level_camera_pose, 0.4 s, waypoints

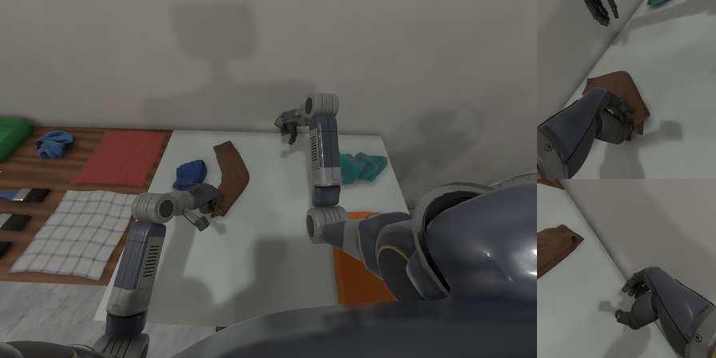R 71 529 529, -1 100 1, -42 -1 91, 36, tips 15 21 124, 21 72 125, 4 73 125, -13 73 122, -28 75 109. L -186 616 285, 1 100 2, -49 2 -87, 4, tips 16 -39 122, 21 -58 124, 4 -58 124, -13 -56 122, -28 -57 109. Base. Head -17 57. Camera 1432, 0 84 54, 100 0 0
R518632382499600501458499591036t500500500i500500500m500500500r500500500l500500500 L454654321501600502451502413004t500500500i500500500m500500500r500500500l500500500 B500500500 E500500

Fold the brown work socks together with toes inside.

Rt500501500 L453652322501600501451501413000t501489496i499507498m500502499
